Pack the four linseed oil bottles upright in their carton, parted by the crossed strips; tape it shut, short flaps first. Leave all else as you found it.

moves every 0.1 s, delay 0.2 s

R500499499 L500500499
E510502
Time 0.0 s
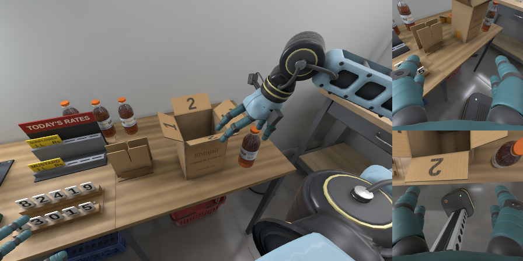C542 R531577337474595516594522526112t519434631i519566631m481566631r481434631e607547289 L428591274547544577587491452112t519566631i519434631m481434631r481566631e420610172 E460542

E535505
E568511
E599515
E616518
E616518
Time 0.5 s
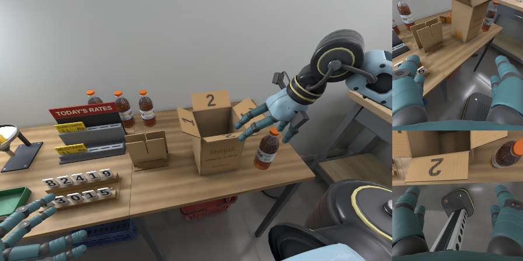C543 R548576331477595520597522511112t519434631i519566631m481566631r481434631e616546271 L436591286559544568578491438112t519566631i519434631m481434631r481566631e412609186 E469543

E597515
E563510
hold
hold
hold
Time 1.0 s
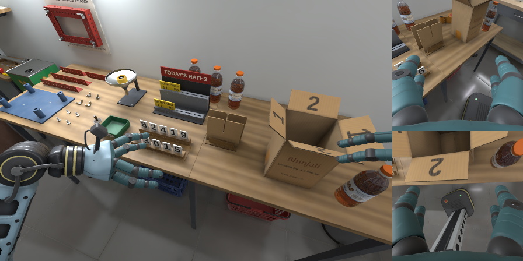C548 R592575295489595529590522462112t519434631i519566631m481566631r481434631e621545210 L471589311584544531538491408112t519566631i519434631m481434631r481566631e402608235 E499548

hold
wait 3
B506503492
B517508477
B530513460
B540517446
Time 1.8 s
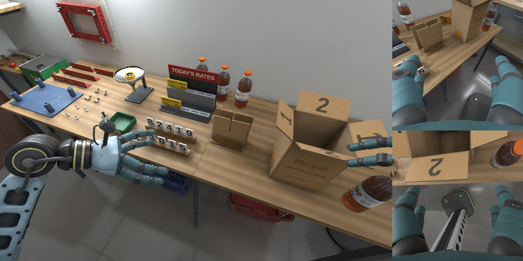C548 R593575293490595530589522460112t519434631i519566631m481566631r481434631e619545208 L473589312585544529536492407112t519566631i519434631m481434631r481566631e401608241 E500548

R497501506 B548520437
B551522432
B551521432
B546519438
B538516448
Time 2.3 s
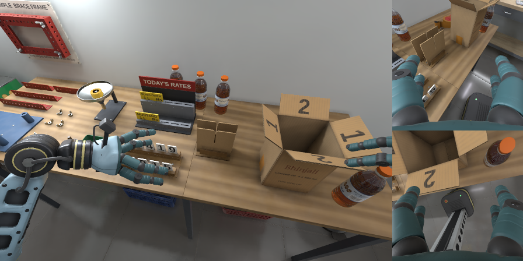C548 R593575293490595529589521460112t519434631i519566631m481566631r481434631e620544206 L474589311585544529536491407112t519566631i519434631m481434631r481566631e402608242 E500548

B527512463
B514507480
hold
hold
hold
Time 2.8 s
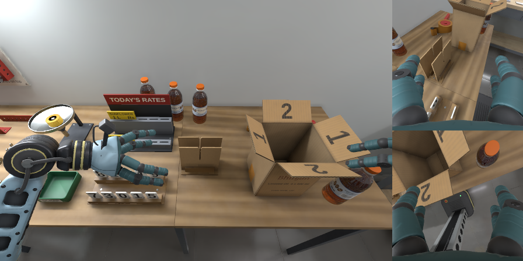C548 R593575292490595529589521460112t519434631i519566631m481566631r481434631e621544205 L474589311585544528536491407112t519566631i519434631m481434631r481566631e402608235 E500548

L500500501
hold
hold
hold
hold
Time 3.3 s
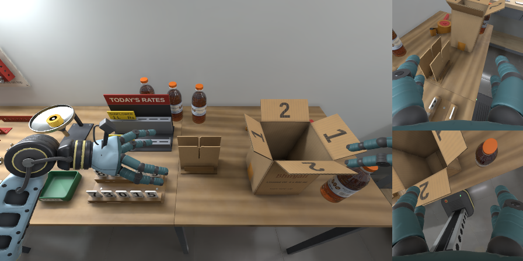C548 R593575293490595529589522460112t519434631i519566631m481566631r481434631e621544207 L473589311585544529536491407112t519566631i519434631m481434631r481566631e402608237 E500548

hold
hold
hold
R492497504501501501500t500501500i500499500m500499500r500501500 L499500504500501500500t500493500i500507500m500507500r500493500
R483493510502503502500t500507502i500490503m500490503r500510503 L500500508500502501500t500488500i500512500m500512500r500488500
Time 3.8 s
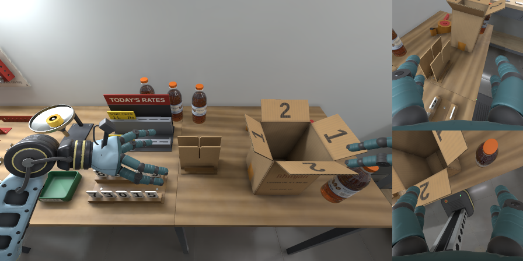C548 R593575293490595529589522460112t519434631i519566631m481566631r481434631e621544207 L473589311585544529536491407112t519566631i519434631m481434631r481566631e402608238 E500548

R469488520504506504500t500504500i500496500m500496500r500504500 L500499511500503501500t500488500i500512500m500512500r500488500
R457484528506508506500t500504499i500497499m500497499r500503499 L500499514501504502500t500489500i500511500m500511500r500489500
R449481534507510507500t500502499i500499499m500499499r500501499 L500500519501505502500t500489500i500511500m500511500r500489500
R446479535507511508500t500505499i500492499m500492499r500508499 L501500525501506503500t500489500i500511500m500511500r500489500
R445479536508511509500t500505500i500496500m500496500r500504500 L501500529501507503500t500489500i500511500m500511500r500489500
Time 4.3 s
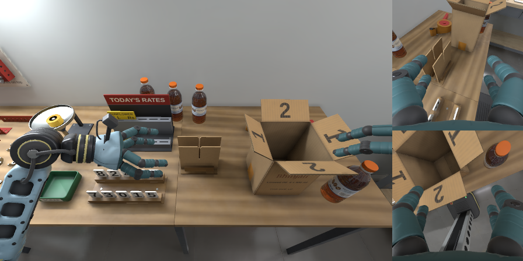C548 R585571299489594534586526456105t519439632i519560632m481560632r481440632e624544216 L474589315585545526533492406089t519552631i519447631m481447631r481553631e401607243 E500548

R445479536508511509500t500510500i500492499m500492499r500508499 L501500530501508503500t500489500i500511500m500511500r500489500
R445479536508510509500t500508501i500490501m500490501r500510501 L501505527501508504500t500489500i500511500m500511500r500489500
R445478535508510508500t500518501i500473501m500473501r500526501e480507580 L501510523501508504500t500488500i500511500m500511500r500489500
R444478534508510508500t500504500i500496500m500496500r500504500e474501574 L501513519501508504500t500488500i500512500m500512500r500488500
R444478534509511508500t500502499i500499499m500499499r500501499 L500515517501508503500t500488500i500512500m500512500r500488500
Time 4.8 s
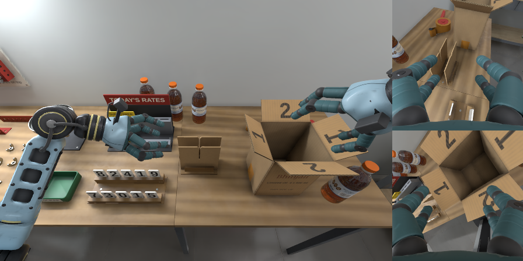C548 R560562316484587546573542446081t519451632i519549632m481549632r481451632e624549256 L474590327586549516522494403052t519533631i519464631m481464631r481536631e402603259 E500548

R444478535509511508500t500500499i500499498m500499498r500500498 L500520514501508504500t500494500i500512500m500512500r500488500
R445479535509511508500t500511499i500483498m500483498r500516498 L500525510501508504500t500496499i500506499m500506499r500494499
R445479535508511508500t500504500i500497500m500497500r500503500 L500528507501508504500t500498499
R445479535508511508500t500505500i500495500m500495500r500505500 L500528505501508503500t500494499i500507498m500507498r500494498
R445479535508510508500t500505500i500498500m500498500r500503500 L500524504501506503500t500501500i500501500m500501500r500499500e508502506
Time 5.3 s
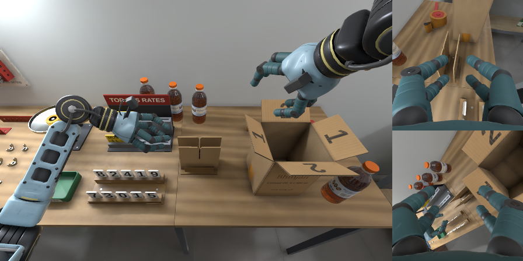C548 R537553332483580558558556440055t519462631i519534631m481534631r481465631e608546283 L475599333584554506510496401025t519520631i519479631m481479631r481521631e405602265 E500548

R445479535509510508500t500510500i500495500m500495500r500505500 L500518503501505502500t500496499i500508498m500508498r500492498
R446479535509511508500t500505500i500495500m500495500r500505500 L500514502501504502500t500502501i500499501m500499501r500500501
R446479535509511508500t500505500i500495500m500495500r500505500 L501511501501503502500r500501501
R447479536509511508500t500505500i500495500m500495500r500505500 L501508500
R449480535509510508500t500505500i500495500m500495500r500505500 Lt500501500
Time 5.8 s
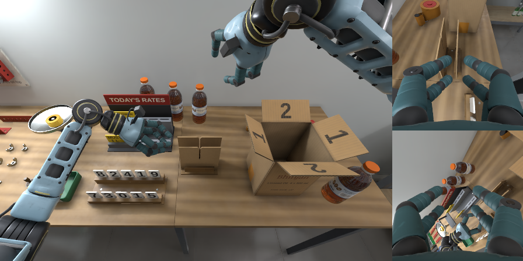C548 R513544347485571568541568439043t519470631i519530631m481530631r481470631e585540297 L475608335583556499501497400018t519518631i519483630m481483630r481517630e408602267 E500548

R458483528507508506500t500505500i500494500m500494500r500505500
R469488520506506505500t500505500i500495500m500495500r500505500
R484492511t500507498i500490497m500490497r500510497
Rt500514495i500479492m500479492r500522492
R501499502t500500501i500501500m500501500r500501500
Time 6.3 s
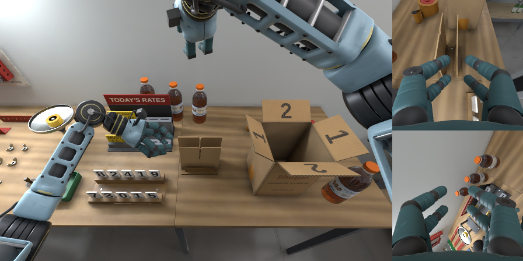C548 R495537360488563576527576441028t519478631i519522631m481522631r481477631e568535301 L475610335582557499500498400022t519519631i519481631m481481631r481519631e408602266 E500548

Rt500495502i500506502m500506502
hold
Rr500495502
hold
R501499498
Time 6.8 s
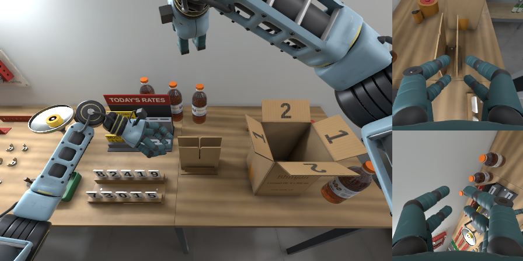C548 R494536361488562577526577442024t519479631i519519630m481519630r481481630e567535301 L475610335582557499500498400022t519519631i519481631m481481631r481519631e408602267 E500548

R502498497 L501499498
hold
hold
hold
L501499499
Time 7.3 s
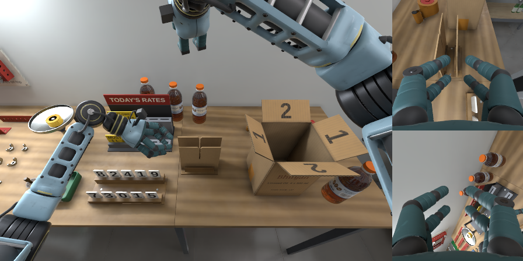C548 R494536361488562577526577442025t519479631i519520631m481520631r481479631e568534301 L475609335582557499500498400022t519519631i519481631m481481631r481519631e408602266 E500548

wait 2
L506502499
L512507499500501500500
L522514499499501500500
L529519500t500499500i500501500m500501500r500499500
L531520499t500496499i500507498m500507498r500493498
L528518499t500497500i500503500m500503500r500497500
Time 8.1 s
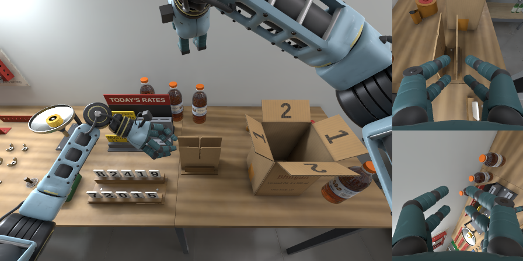C548 R494536361488562577526577442025t519479631i519520631m481520631r481479631e568534301 L481613335582557497499497400022t519519631i519481631m481481631r481518631e411603267 E500548

L521514498t500496499i500506498m500506498r500494498
L514509499t500501500i500499500m500499500r500501500
Lt500500501i500499501m500499501r500501501
L503502499t500500501i500498501m500498501
hold
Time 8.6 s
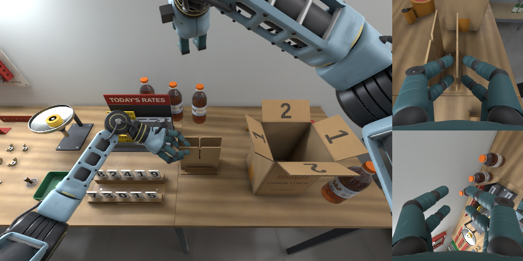C548 R494536361488562577526577442025t519479631i519520631m481520631r481479631e567534301 L489619335582557497499496400014t519516631i519486630m481486630r481514630e415605268 E500548

Lt500494500i500504500m500504500r500495500
hold
Lt500494500i500505500m500505500r500495500
Lt500494500i500505500m500505500r500495500
Lt500494500i500505500m500505500r500495500
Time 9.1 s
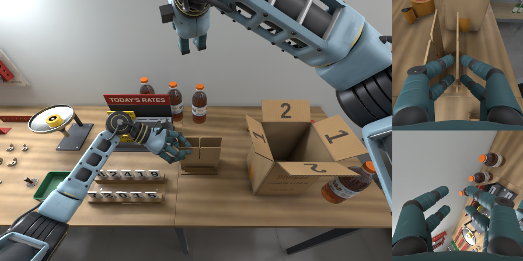C548 R494536361488562577526577442025t519479631i519520631m481520631r481479631e567534301 L490619335582557498499497400006t519510631i519488631m481488631r481511631e415605268 E500548

Li500505500m500505500r500495500
Lt500497499i500503499m500503499r500497499
Lt500492496i500511495m500511495r500490495
Lt500488493i500517491m500517491r500484491
Lt500487492i500519489m500519489r500483490
L501498499t500488493m500518490
L500491499i500518490r500484491
L500482499t500488494
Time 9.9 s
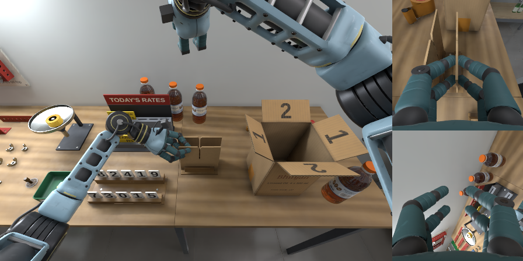C548 R494536361488562577526577442025t519479631i519520631m481520631r481479631e567534301 L490620335582557498499497400000t519506631i519492631m481492631r481506630e415605268 E500548

L500469500e502494511
L501458501499500500500e503491515
L500454503496499499500
L499458505493497497500
L497467508489494495500
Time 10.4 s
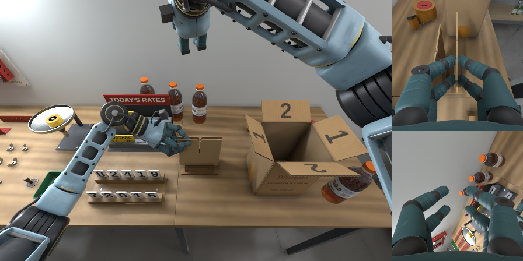C548 R494536361488562577526577442025t519479631i519520631m481520631r481479631e567534301 L489607336582557497500495400000t519506631i519492630m481492630r481506630e415603272 E500548

L495476510485492494500
L494482512482491493500
L494485512481490492500
L494486513481490492500
L494486513481489492500
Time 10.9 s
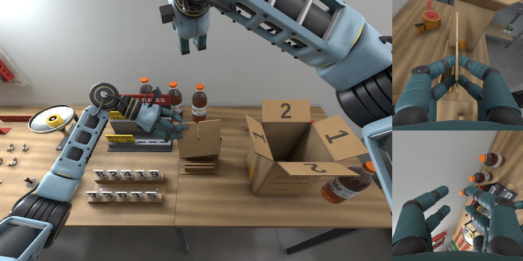C548 R494536361488562577526577442025t519479631i519520631m481520631r481479631e568535301 L487596341587549495509474404000t519506631i519492630m481492630r481506630e417599277 E500548

L494485513481490492500
L494485513481489492500
L494486512481490492500
L494486513481489492500e506499505
L494486513481490492500
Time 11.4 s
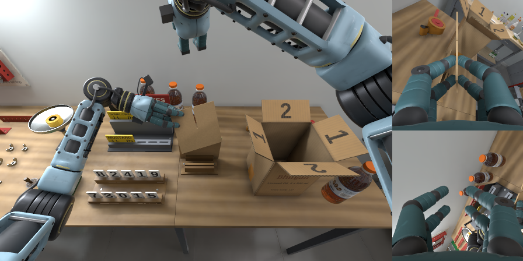C548 R494536361488562577526577442025t519479631i519520631m481520631r481479631e568534301 L485591346592538496518449416000t519506631i519492630m481492630r481506630e418598279 E500548

L495486512481490492500
L495486512481490492500
L495486512481489492500
L494486513481489492500
L494486512481489492500
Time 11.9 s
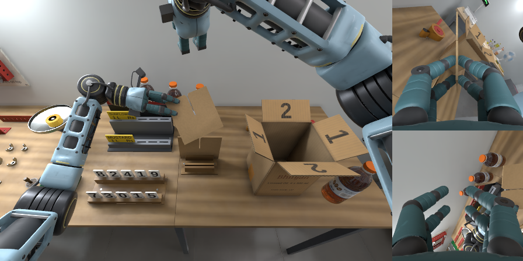C548 R494536361488562577526577442025t519479631i519520631m481520631r481479631e567534301 L482584353597526502521423440000t519506631i519492630m481492630r481506630e419597281 E500548

L494486512481490492500
L494485512481490492500
L494485512481490492500
L494485512480489492500
L494486512480489493500
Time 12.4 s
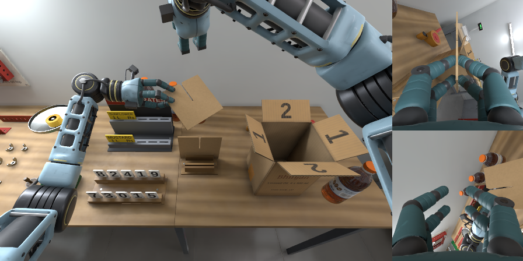C548 R494536361488562577526577442025t519479631i519520631m481520631r481479631e567534301 L479578359598516510519407467000t519506631i519492630m481492630r481506630e419596281 E500548

L495486512481489493500
L495485512481490492500e504499503
L495485512481490492500
L495485512481490492500
L495485512481489492500
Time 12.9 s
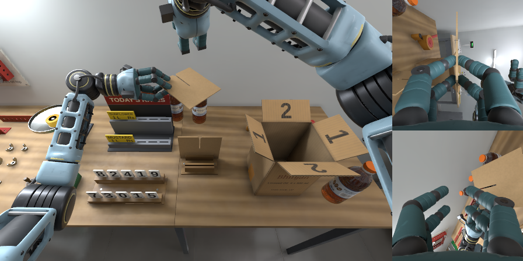C548 R494536361488562577526577442025t519479631i519520631m481520631r481479631e568534301 L477572364597510521512401495000t519506631i519492630m481492630r481506630e419596282 E500548

L494485512481489492500
L494485512481489492500
L494485512481490492500
L495485512481490492500
L495485512481490492500
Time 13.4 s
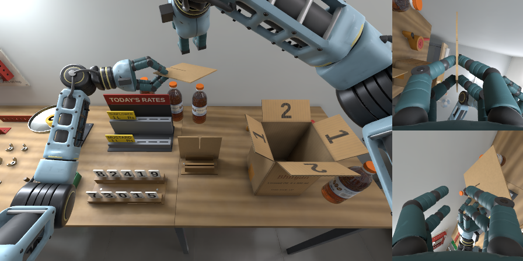C548 R494536361488562577526577442025t519479631i519520631m481520631r481479631e567534301 L474565371594507534497404527000t519506631i519492630m481492630r481506630e419595283 E500548

L495485512481489492500
L495485511481489492500
L496485511482490492500
L496488509485492494500
L497491506489494496500
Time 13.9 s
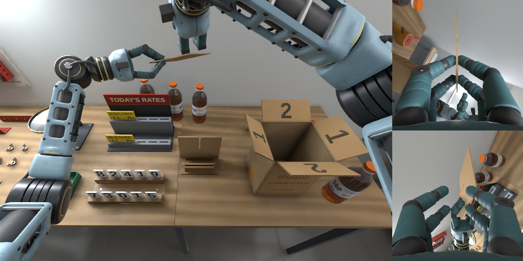C548 R494536361488562577526577442025t519479631i519520631m481520631r481479631e567534301 L472560376589507545482415549000t519506631i519492630m481492630r481506630e418593284 E500548

L499494503493496498500
L500497500497498499500
hold
hold
R500504504 L501499499
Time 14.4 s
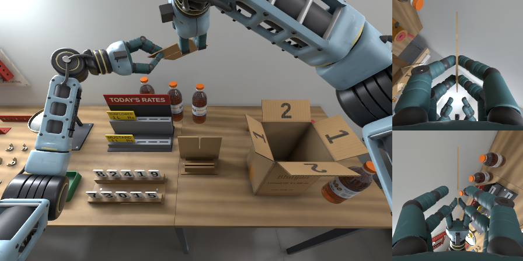C548 R494536361488562577526577442025t519479631i519520631m481520631r481479631e567534301 L470557379586509550474423558000t519506631i519492630m481492630r481506630e416591285 E500548

R499509511500500501500
R497517521
R496523529500500502500t500504500i500497500m500497500r500503500 Lt500489495m500518490r500484492
R496524530t500503499i500495499m500495499r500506498
R497522526t500504500i500497500m500497500r500505500
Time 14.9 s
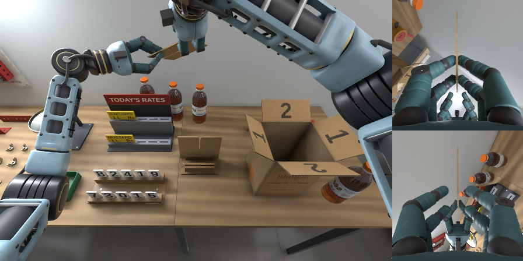C548 R493540367487562577525577442024t519480631i519520631m481520631r481480631e566537301 L470557379586509550474423558000t519506631i519492630m481492630r481506630e416591285 E500548

R498516519t500502500i500498500m500498500r500504499
R499511512t500506498i500492497m500492497r500509497
Rt500502500i500498500m500498500r500503500
Rt500505498i500492497m500492497r500508497
Rt500500501i500500501m500500501r500500501
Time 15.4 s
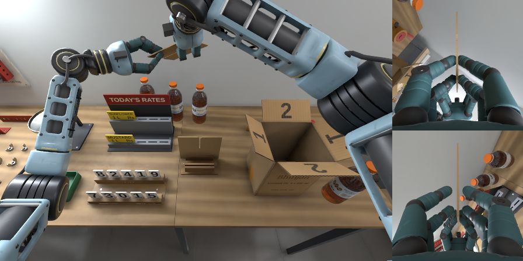C548 R491548375487562577525577442011t519486630i519513629m481513629r481489629e564540302 L470557379586509550474423558000t519506631i519492630m481493630r481506630e417591285 E500548

R501499499t500504499i500494498m500494498r500506498
Rt500501501i500500502m500500502r500500502
Rt500502501i500500502m500500502
Rt500502501i500500502m500500502r500495502
Rt500503501i500498501m500498501
Rt500504501i500496501m500496501
Rt500504500i500496500m500496500
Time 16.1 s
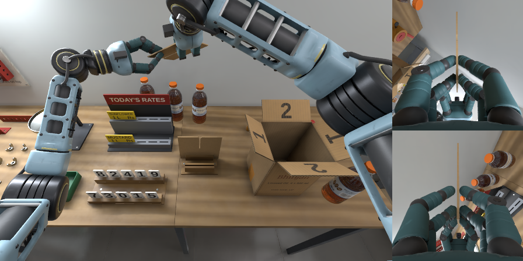C548 R491548376487562577525578442004t519490631i519510631m481510631r481489631e564540302 L470557379586509550474423558000t519506631i519492630m481493630r481506630e417591285 E500548

Rt500501500i500495500m500499500
Rt500505497i500493496m500493496r500508497
Rt500510495i500486493m500486493r500515494
Rt500514493i500482490m500481490r500519491 Lt500492496i500514493m500514493r500488494
Rr500514493 Lt500497499i500505498m500505498r500496498
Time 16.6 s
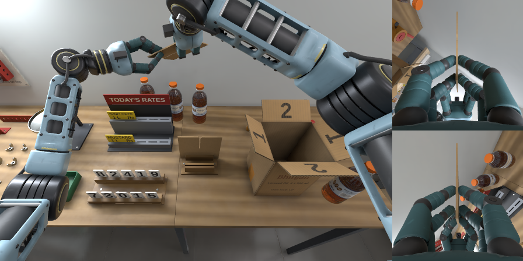C548 R491548376487562577525578442000t519492631i519507631m481508631r481491630e564540302 L470557379586509550474423558000t519506631i519492630m481493630r481506631e417590285 E500548

Rm500483491 Lt500501500i500499500m500499500r500501500
Rt500512494 Lt500503500i500497500m500497500r500503500
Lt500505500i500495500m500495500r500504500
Lt500508500i500493500m500493500r500507500
Lt500506500i500496500m500495500
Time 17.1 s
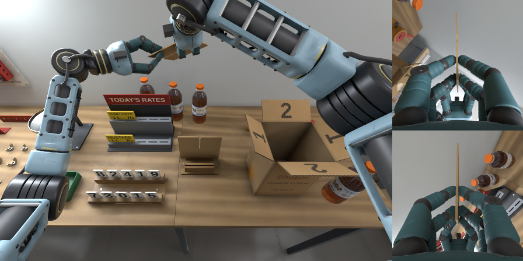C548 R491548376487562577525577442000t519493631i519507631m481507630r481493629e564540302 L470557379586509550474423558003t519509631i519490631m481490631r481509631e417591285 E500548

hold
L500499498t500503500i500498500m500497500r500503500
L494498494
R501500498 L485498489t500506500i500494500m500494500r500506500e495503494
R502502495501499498500 L472497481i500494500m500494500r500506500e488505489
